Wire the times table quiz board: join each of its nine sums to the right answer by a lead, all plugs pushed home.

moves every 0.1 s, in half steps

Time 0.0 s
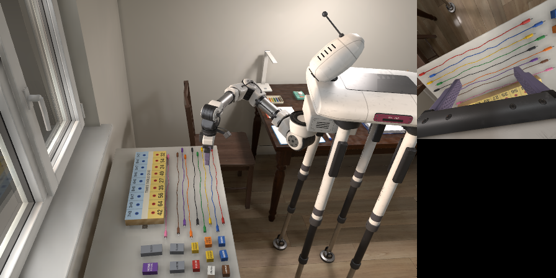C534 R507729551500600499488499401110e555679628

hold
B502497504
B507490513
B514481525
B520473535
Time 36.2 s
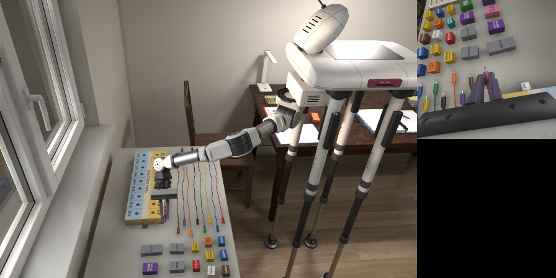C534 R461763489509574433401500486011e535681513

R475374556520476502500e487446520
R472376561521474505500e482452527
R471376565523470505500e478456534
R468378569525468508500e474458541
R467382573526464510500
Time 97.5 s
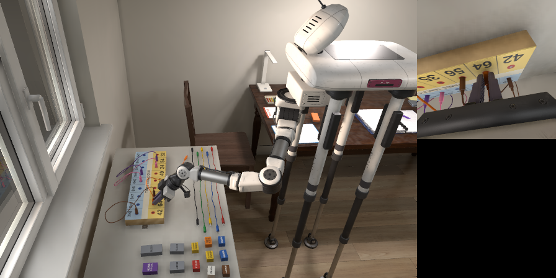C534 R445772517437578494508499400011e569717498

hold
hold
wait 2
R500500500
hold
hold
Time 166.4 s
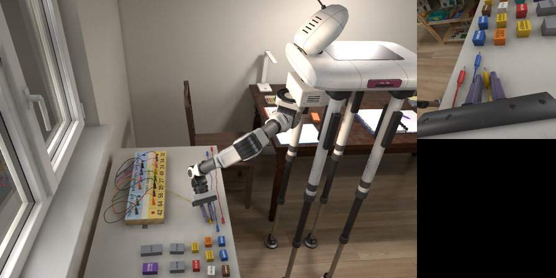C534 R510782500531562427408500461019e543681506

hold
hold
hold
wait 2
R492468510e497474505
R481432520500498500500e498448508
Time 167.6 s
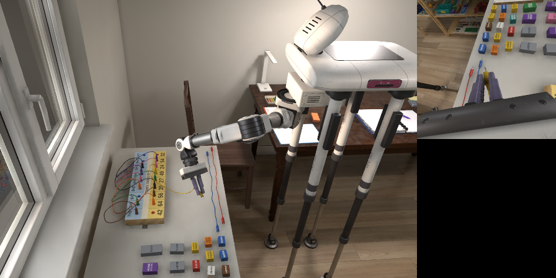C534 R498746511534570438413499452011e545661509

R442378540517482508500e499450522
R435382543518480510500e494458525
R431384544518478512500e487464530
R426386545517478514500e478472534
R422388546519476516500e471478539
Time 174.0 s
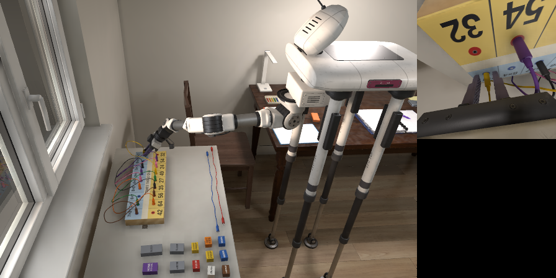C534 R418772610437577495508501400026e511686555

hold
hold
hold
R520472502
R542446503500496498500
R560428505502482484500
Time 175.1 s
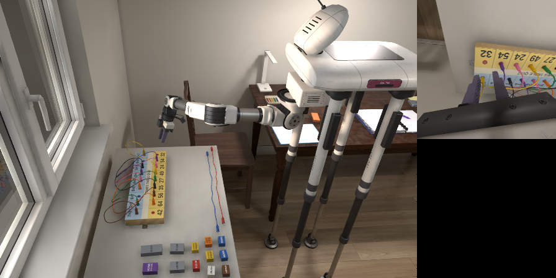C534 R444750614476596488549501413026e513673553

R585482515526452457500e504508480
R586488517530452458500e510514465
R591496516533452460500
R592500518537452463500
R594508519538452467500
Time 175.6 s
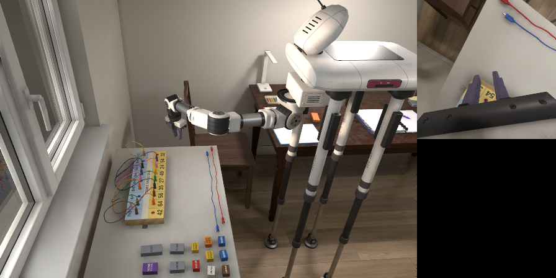C534 R467749618510598515581501441026e516677542

R594514519541450470500e543552409
R598524520544450475500e555556402
R598532518546452477500
R600544518549452482500
R596552519550452487500
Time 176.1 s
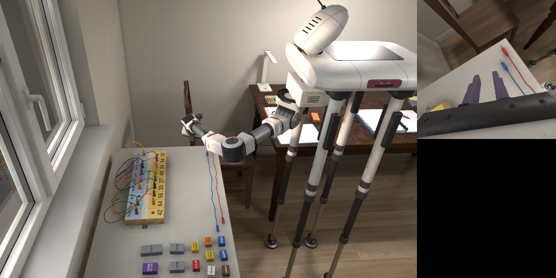C534 R492758623510582557598501481026e531694518

R588568518549454492500e608604422
R577578515544458495500e610602440
R553574512533470497500e585586468
R527560508518484500500e554564489
R510538502506494499500e523534499
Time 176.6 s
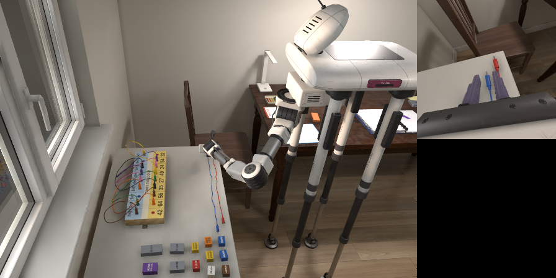C534 R506775626493562578600500508026e554717505

Re506510499
R500502498500500500500
hold
R500504502500500500492
R496516507500498500500
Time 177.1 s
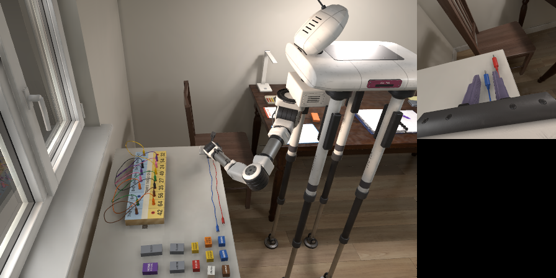C534 R506777626493561579600500509025e555719505

R493530511
R494532509500498500500
R497528505
R500516502
hold
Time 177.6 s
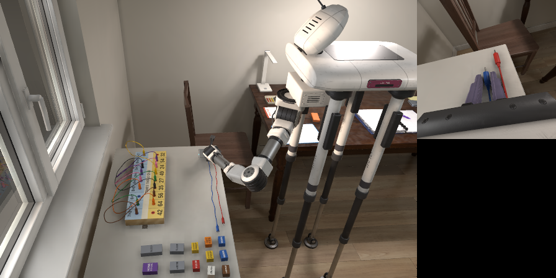C534 R505783628492561579600500510018e554723508

R500500500
R500500500500500500482
hold
hold
hold
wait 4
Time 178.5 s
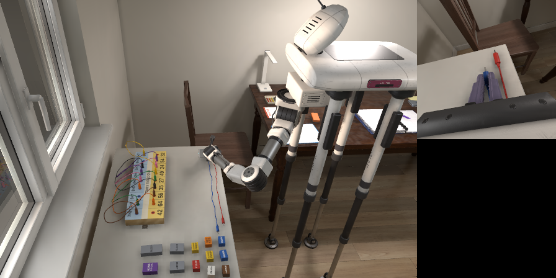C534 R505783628492561579600500510011e554723508

R494470490498502500500
R485440474492506500500e487448485
R471426446480518500500e471416483
R458426423469532501500
R446432404463540502500
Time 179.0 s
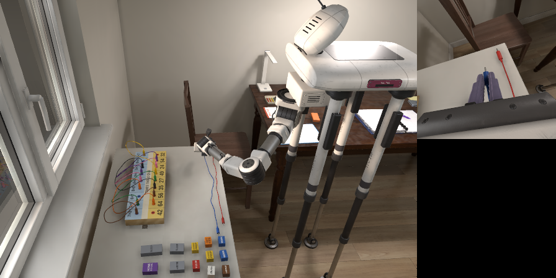C534 R500769618501571570600501498011e550708505

R440442392460542505500
R439452386459542507500e462412514
R438460384459542511500e468414515
R436466381460542514500e476424515
R436472381461542518500e482434515
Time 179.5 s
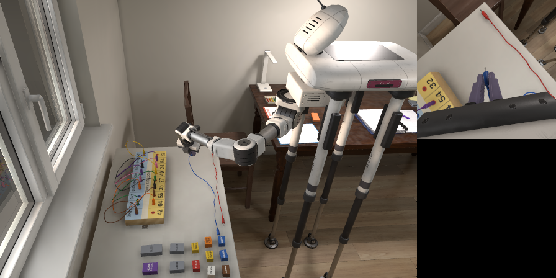C534 R484756589515591538592501461011e541687508

R436478381463542520500e489442512
R438484382462542522500e496450507
R441488380466542525500e506460499
R441492378467542528500e516466491
R443496379471540530500e526474483
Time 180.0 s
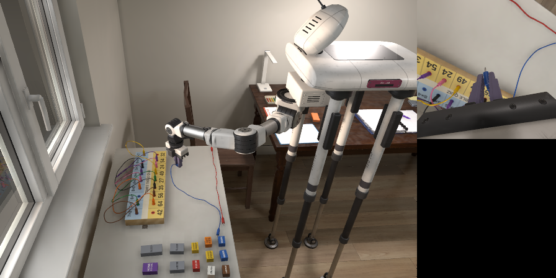C534 R469752558503600504571501430011e542675508

R443500381472542535500e534482477
R445506379473542537500e546490469
R447510380477542538500e553506463
R449516378481544539500e563516459
R451522380485544542500e569532456
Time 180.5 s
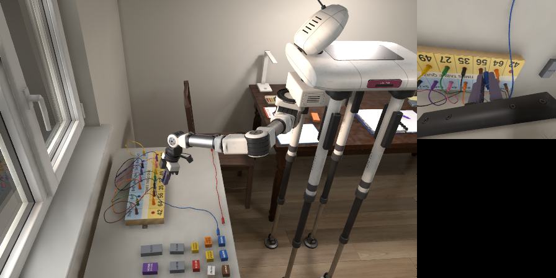C534 R455753527470594487540501408011e553674501

R456536386486544544500e573552457
R459546397490542543500e567566464
R472552424495532534500e546564476
R484550453497518522500
R494534480498508510500
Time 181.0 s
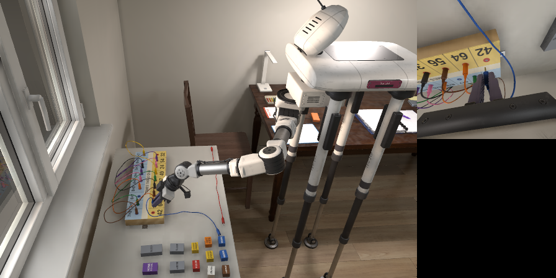C534 R447762505441580494511501401011e566688493

hold
R500502498
hold
hold
hold
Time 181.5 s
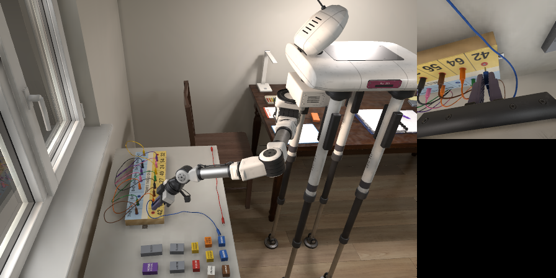C534 R447766503439579495509500400011e567690493

hold
hold
R498502500
R498506500500500502500
R498510502
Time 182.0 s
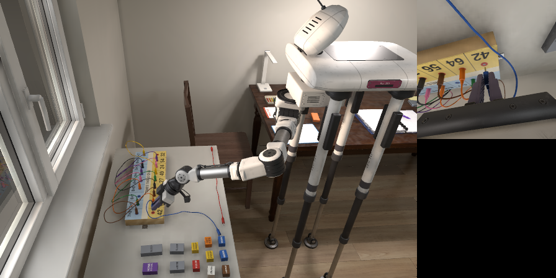C534 R447766503439579495509500400011e567690493

R500512502
R498512500
R500512500
R500512500
R500514500
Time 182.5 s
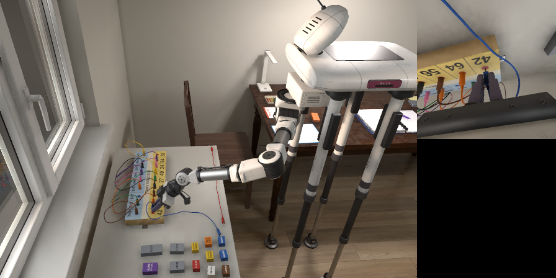C534 R447769503438578494509500400011e566692494

R500516500
R500518500
R500518500
R500520500
R500524500
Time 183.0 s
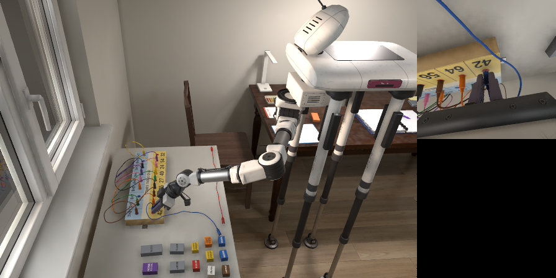C534 R447770503437578494509500400011e566694494

hold
R500514500
R500506500e491490502
R500500500e496488501
hold
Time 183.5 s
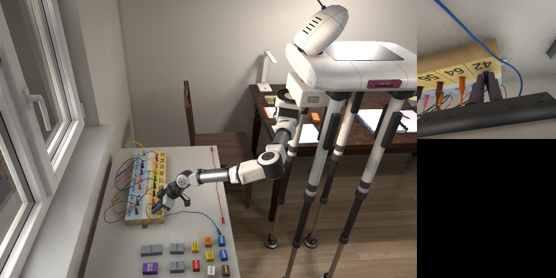C534 R446771503438578494509500400011e566694494

hold
hold
R500500500498500500515
hold
hold
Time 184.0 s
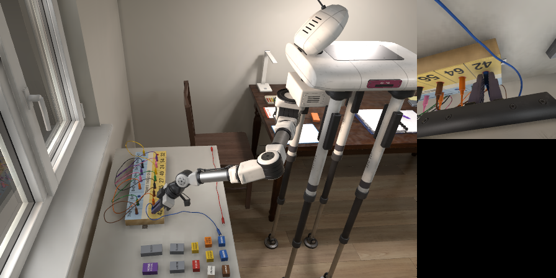C534 R446771503438578494509499400011e566694494

hold
hold
hold
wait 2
R520472500
R543444501501502496500
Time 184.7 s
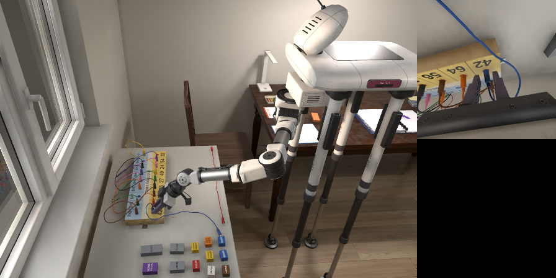C534 R449768504438578494509499400026e567692493

R564424496500516480500
R575424492499532461500e533436491
R578432491497542450500
R580450491496546446500
R577462486490546444500
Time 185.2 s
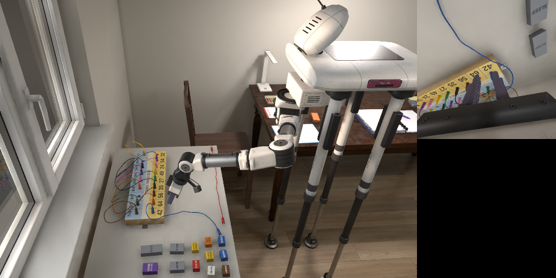C534 R467752502466594505482498402026e574678491

R578472482485546446500
R578482481481546449500e469454518
R581492477476546450500e469454520
R583500476472546451500e473460519
R584508474467546454500e478464518
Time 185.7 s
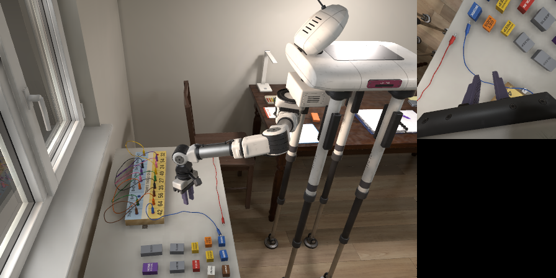C534 R489748496515598488440499420026e567667496

R584518472464544457500e484468515
R585526470460544460500e487478511
R587540470457544464500e496504501
R584554472456544468500e492518498
R577574474455544472500
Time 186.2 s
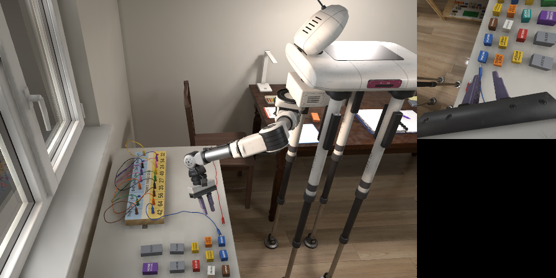C534 R511758489531578445414499450026e565664497

R564584477458540476500
R544582485469528485500
R522570493483516492500e480554500
R509542498493506496500e493540496
R502516500498502500500
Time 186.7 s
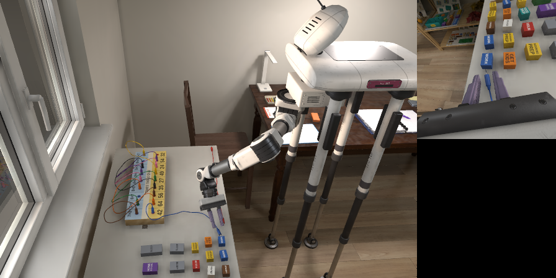C534 R519775486527562426406500466026e559676497

hold
hold
R505516495500498500492
R508530492500496500500
R506534491500496500500
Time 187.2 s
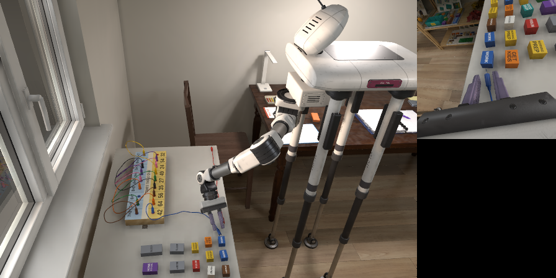C534 R520779485528562426406500465023e559678497

R503528497e505534495
R502516500
hold
hold
R500500500500500500482
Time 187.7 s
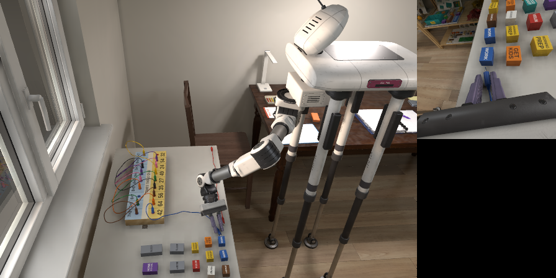C534 R520782485528562426407500464012e560683496

hold
hold
hold
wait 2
R491466504
R480430508
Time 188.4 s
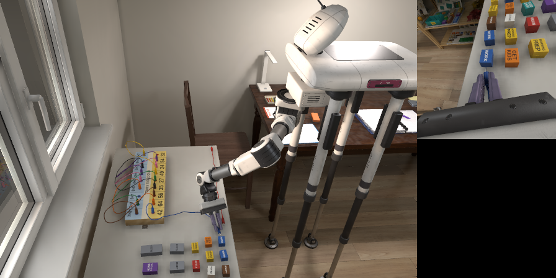C534 R519777485528562426406500465010e560681496

R467396511506494501500
R458380513511488505500
R450372511513484505500e510426510
R446372513515484505500e505430515
R440374513517482508500e498442518
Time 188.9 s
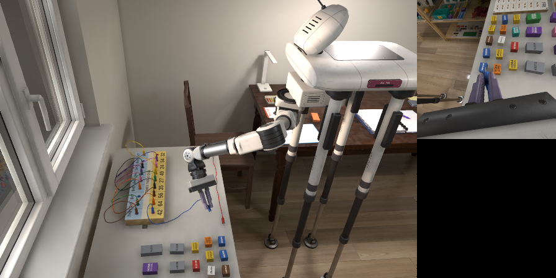C534 R507745489532571437411500454010e562663498

R434376512516480510500e494452519
R428378511516478510500e483462523
R424380512518478512500e472468526
R419384513519476515500e462476531
R415388512519474516500e451484536
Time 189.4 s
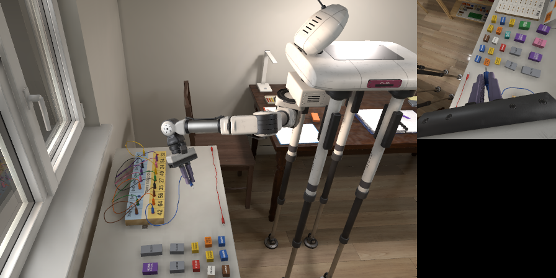C534 R488714492535584458423500437010e557654505

R409394514520472519500e439488546
R404396518522470521500
R411400533524464528500
R424406549525458536500
R430426556525454543500
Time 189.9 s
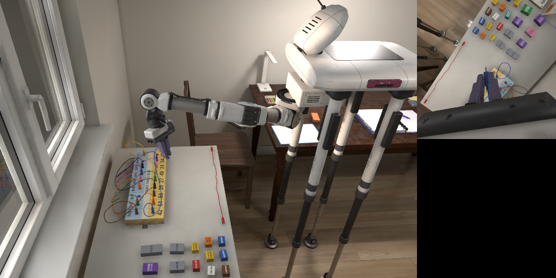C534 R465688501520597487447500415010e541651517

R428452558525452544500e493490513
R413488552521452546500e495502503
R394518542516454547500e495518497
R385546528514460546500e490534492
R385566519509464543500e488544491
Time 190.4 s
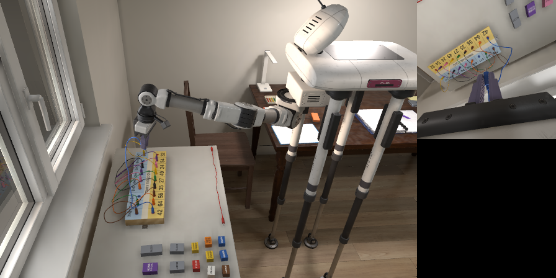C534 R440690511481598504484501401011e538654519

R391582513505468540500e486552489
R399596512502472537500e489556487
R416610516500476535500e500556480
R439622525498480534500e509556469
R468632532499486533500e524556458
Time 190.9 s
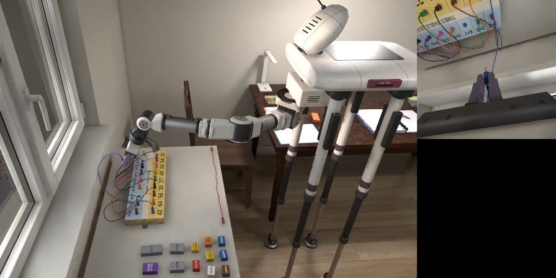C534 R418716516452588496507500400011e536668516

R494638538498494528500e532556456
R512640539499498522500e531556462
R523640542500500518500e525552471
R530636540e517554481
R533628534e508556490
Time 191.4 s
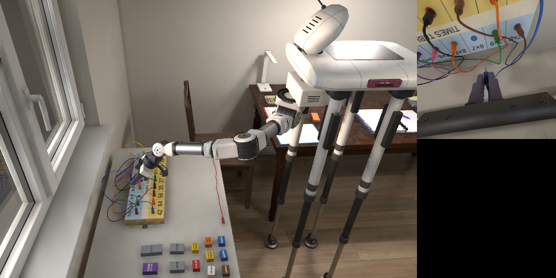C534 R422752526439579494509500400011e542682507

R532604523e506548493
R525578516
R515542507
R505512503
hold
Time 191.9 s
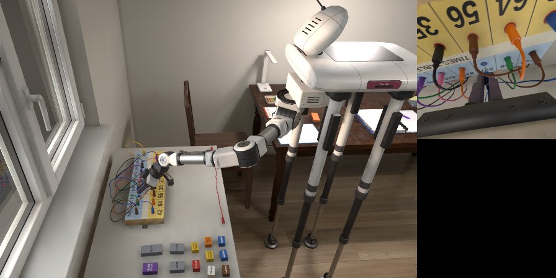C534 R426765528439579494509500400011e543690506

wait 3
R500500500
hold
R500504500502500502500
R500508502501500504500
R500512502501500504500
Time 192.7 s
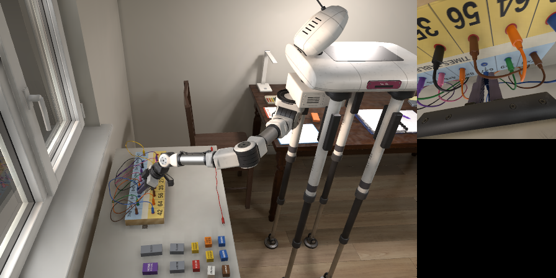C534 R426766529438578495509501400011e544691506

R500512502
R500512500
R500512500
R500512500
R500514500e497500503
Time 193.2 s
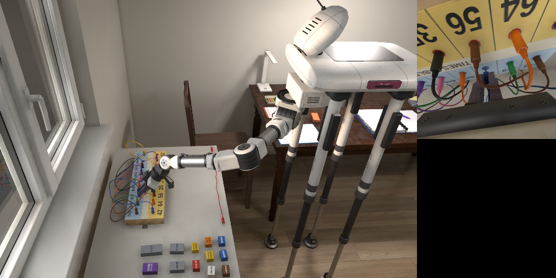C534 R426769529437577495509501400011e544693506

R500516500
R500520500500500500500
R500520500
R500522500
R500524500
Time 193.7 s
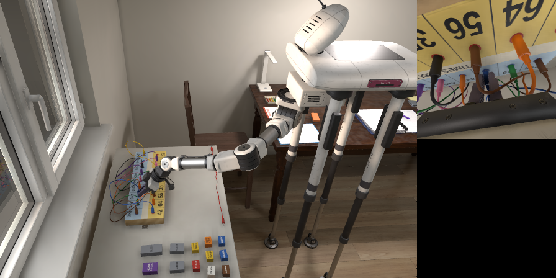C534 R426770529436576495509501400011e544694506

hold
R500510500
R500504500
R500500500
hold
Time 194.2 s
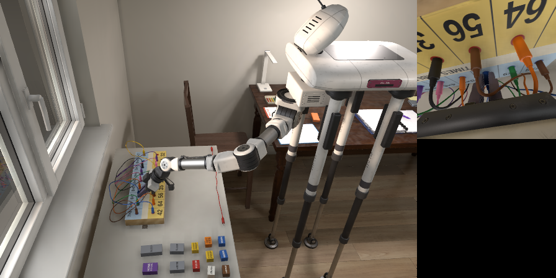C534 R426771529436577495509501400011e544695506

hold
R500500500500500500515
hold
hold
hold
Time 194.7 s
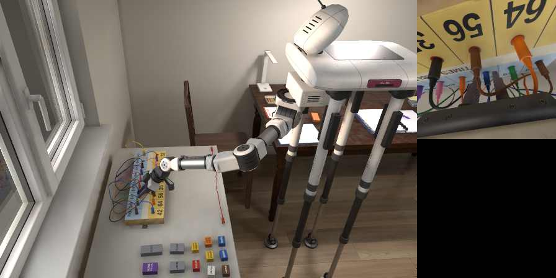C534 R426771529436577495509501400026e543694506

hold
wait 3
R520474500
R543446501501504496500
R565426494500518482500e545446465
R578426491498534465500
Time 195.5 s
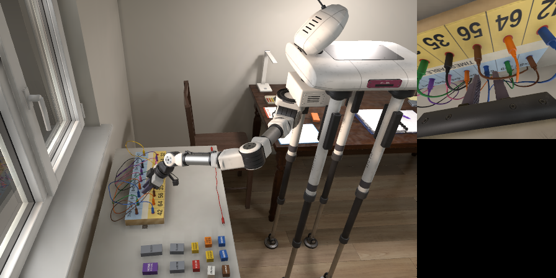C534 R434762529440580498504501400026e550688502

R585436488496544454500
R587448487492548451500
R590462483490550451500
R591472477486550452500
R594480474482550453500
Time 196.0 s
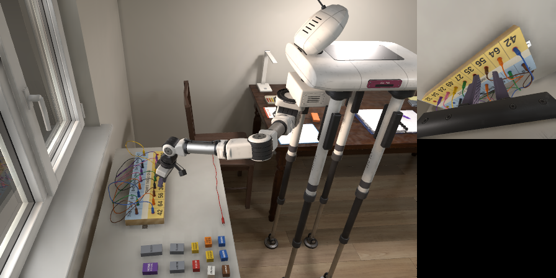C534 R457750525480598508464500407026e554676500

R597486470475550456500e496458509
R602494467471548457500e502452509
R603498468468548460500e507452508
R604506464466548462500e509458506
R607514462463550465500e513460505
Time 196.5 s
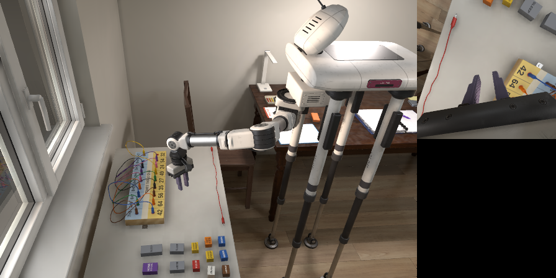C534 R483748517515597483427499431026e556665501

R611522461460548469500e518468500
R613530462459548472500e525492489
R611542461456548476500e524506485
R609554463455548482500e520524484
R598570466456546486500e507540485
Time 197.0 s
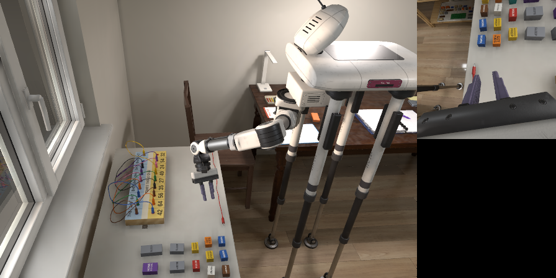C534 R511758507519578441405500469026e562663499

R584580472459542491500
R555576482471530493500
R528564492484516497500
R511538498494506499500
R504514499
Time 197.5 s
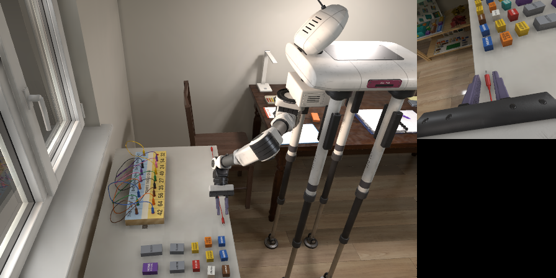C534 R524775503507562422400500492026e558675498

hold
hold
R501512494500498500492
R502522490
R504528491500496500500
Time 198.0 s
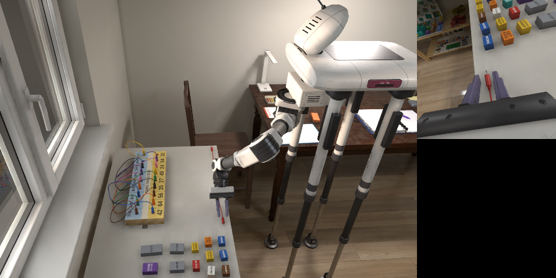C534 R525777502508562422400500491026e558677498

R501526494
R500520498
R500516500
hold
hold
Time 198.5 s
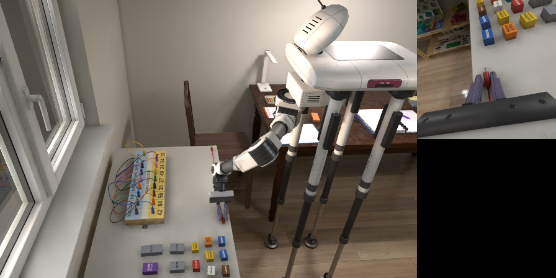C534 R525782501509562422401500489018e558681497

R500500500
R500500500500500500482
hold
hold
hold
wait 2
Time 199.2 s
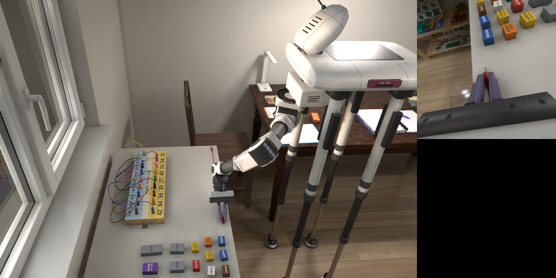C534 R525782501509562422401500489011e558681497

hold
hold
R492470508502498500500
R481440522506492501500
R459422546518480504500e501450506
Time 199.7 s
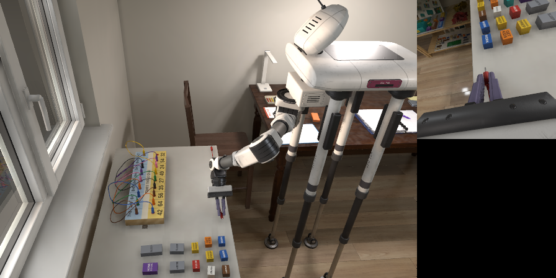C534 R522774504511564424401500485011e558677498

R440422567529468507500
R424430585537462508500
R415442596539460511500
R411454603540460515500e463516518
R409462603537460518500e461520520
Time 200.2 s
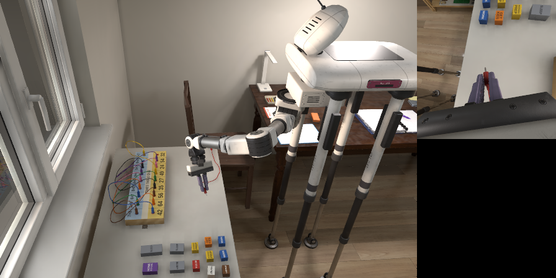C534 R501758528523587456412500453011e553673501

R411468603536460522500e463528518
R411474603534460524500e463530520
R413480604533460526500e465530521
R413484604531460527500e464526525
R413488604528460531500
